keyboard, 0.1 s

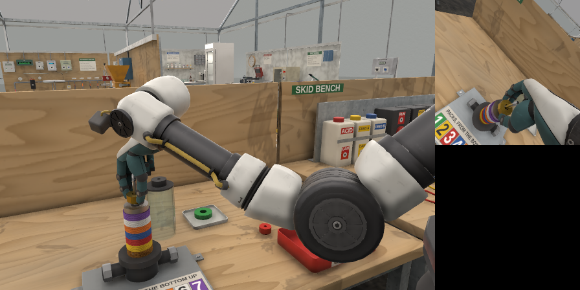R -171 243 565, 0 100 -1, -65 0 76, 27, tips 16 26 124, 24 68 125, 6 68 125, -10 40 60, -21 40 54. Base. Camera 413, 0 24 97, 100 1 0

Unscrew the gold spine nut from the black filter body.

> q12 x15 thumb 0 1 0 ring 0 1 -1
